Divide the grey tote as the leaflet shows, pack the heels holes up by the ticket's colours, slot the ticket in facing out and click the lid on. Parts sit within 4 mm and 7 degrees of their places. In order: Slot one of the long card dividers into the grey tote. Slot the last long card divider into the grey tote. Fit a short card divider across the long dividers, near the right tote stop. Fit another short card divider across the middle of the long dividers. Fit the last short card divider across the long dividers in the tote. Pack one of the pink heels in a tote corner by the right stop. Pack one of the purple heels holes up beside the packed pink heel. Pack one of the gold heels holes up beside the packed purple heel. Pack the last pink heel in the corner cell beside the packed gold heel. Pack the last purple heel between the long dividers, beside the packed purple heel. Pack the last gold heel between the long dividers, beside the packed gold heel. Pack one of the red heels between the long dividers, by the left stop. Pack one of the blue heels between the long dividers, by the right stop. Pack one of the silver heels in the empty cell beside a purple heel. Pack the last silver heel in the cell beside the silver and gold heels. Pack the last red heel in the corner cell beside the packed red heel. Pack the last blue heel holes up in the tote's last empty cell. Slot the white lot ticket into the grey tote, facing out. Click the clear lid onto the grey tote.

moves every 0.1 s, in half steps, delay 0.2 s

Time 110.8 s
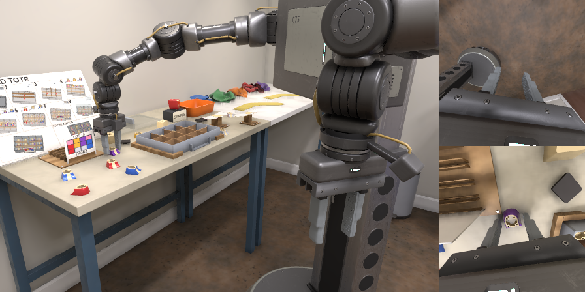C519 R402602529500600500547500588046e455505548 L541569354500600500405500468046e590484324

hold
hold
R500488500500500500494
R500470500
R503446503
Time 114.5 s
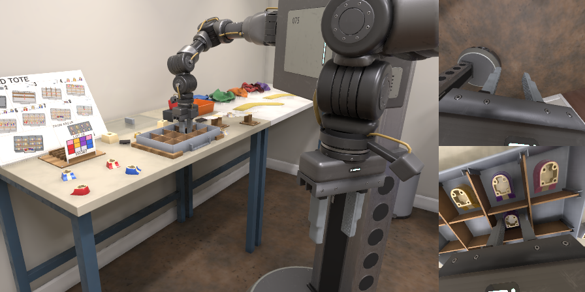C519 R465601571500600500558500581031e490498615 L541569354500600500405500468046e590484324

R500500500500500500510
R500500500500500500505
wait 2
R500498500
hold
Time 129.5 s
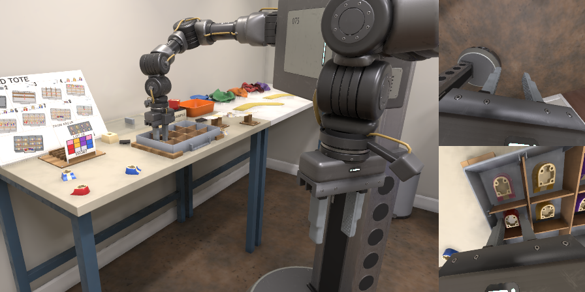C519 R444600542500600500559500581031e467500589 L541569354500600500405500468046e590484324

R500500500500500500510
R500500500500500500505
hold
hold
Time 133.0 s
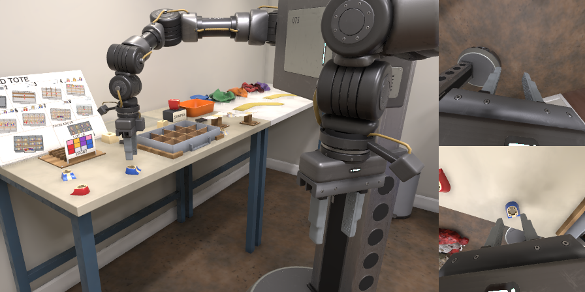C519 R431591488500600500503500600036e454495537 L541569354500600500405500468046e590484324

R500544500
R498530501
R500516500
hold
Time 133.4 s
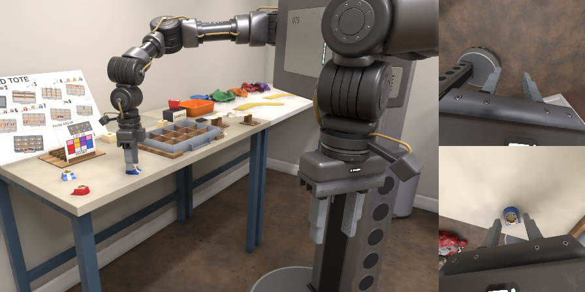C519 R430600488500600500503500600046e454502535 L541569354500600500405500468046e590484324

hold
hold
R500500500500502500480
hold
hold
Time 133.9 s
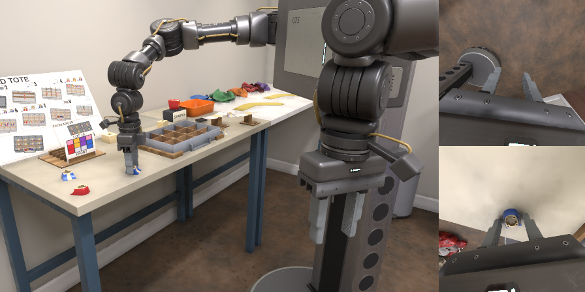C519 R430602488500600500503500600046e454502535 L541569354500600500405500468046e590484324

hold
hold
hold
R500488500500498500494
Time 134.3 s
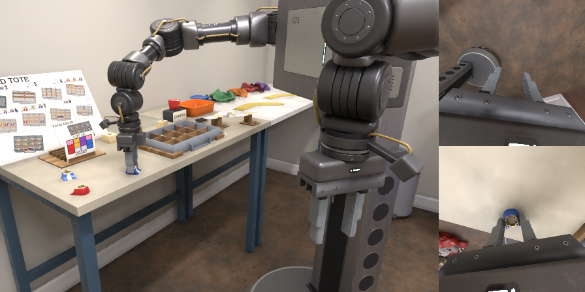C519 R430602488500600500504500600031e454502535 L541569354500600500405500468046e590484324

R500466500
R502442506500500500500
R507424515500504500500
R515420533500506500500
R524430556499510498500
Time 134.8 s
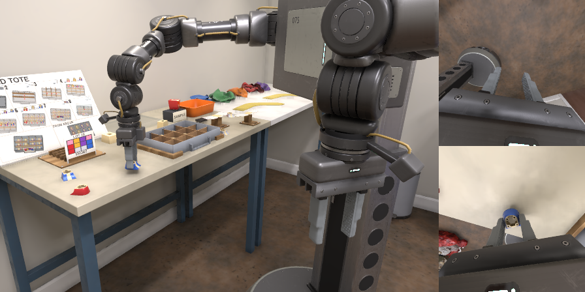C519 R431594489500600500503500600031e454496539 L541569354500600500405500468046e590484324

R532448576499512498500e506458586
R539462593499516498500e512464599
R544476600500516500500e518466599
R548488607500518500500e525476607
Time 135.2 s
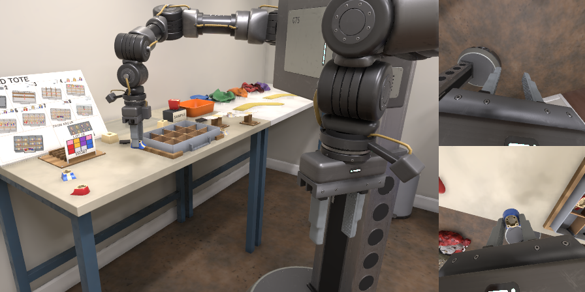C519 R435582498499600500509500600031e454489550 L541569354500600500405500468046e590484324

R548494609499518498500e532488609
R550498612501520497500e538498608
R548500613501520497500e545502610
R547500611500518500500
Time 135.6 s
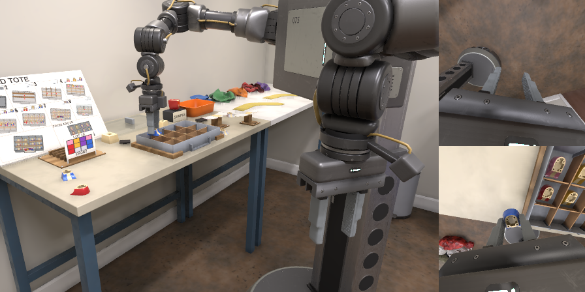C519 R444579519499600499521501598031e460484572 L541569354500600500405500468046e590484324

R548500609500518500500
R549500610502518499500
R550500612502520499500
R548500609500518500500
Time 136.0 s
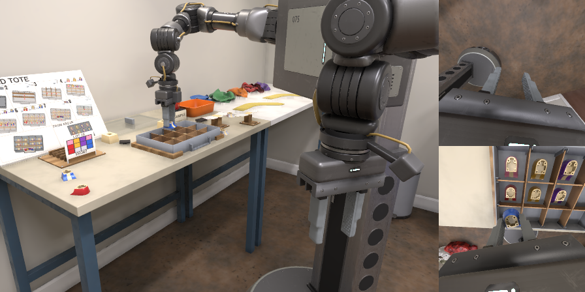C519 R454579541500600499534501594031e470485594 L541569354500600500405500468046e590484324

R549502610500518500500
R547504611500518500500
R546510609502518499500
R544516600502518499500
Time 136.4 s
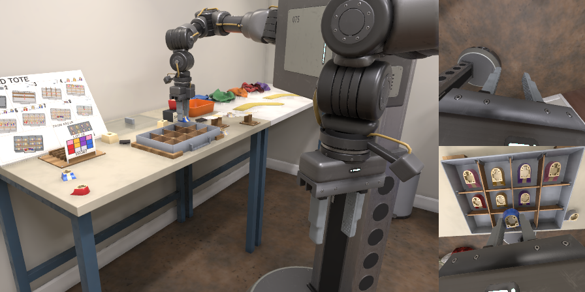C519 R466579566499600500548501588031e495491619 L541569354500600500405500468046e590484324

R536524581502514499500
R522528552500508500500
R510524524500504500500
R502512508
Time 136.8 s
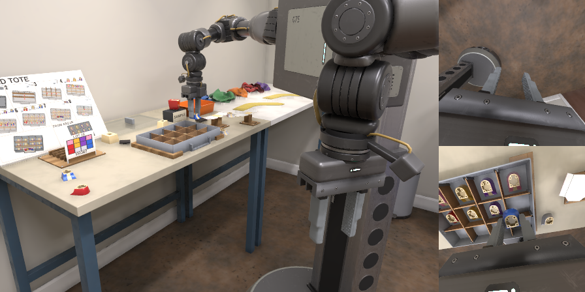C519 R474582583500600500557500583031e509495627 L541569354500600500405500468046e590484324

hold
hold
hold
R500518500
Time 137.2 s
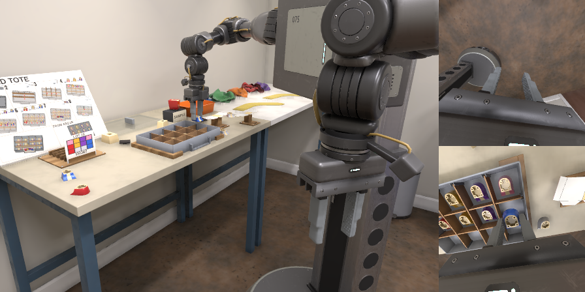C519 R475585586500600500558500581031e512496628 L541569354500600500405500468046e590484324

R500540500500502500500
R500558500
R499566498
R500558500500500500500
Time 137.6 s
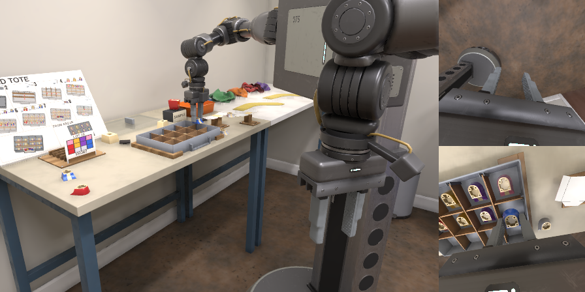C519 R475588586500600500558500581031e511496628 L541569354500600500405500468046e590484324

R500544500
R500522500
R502508499
hold
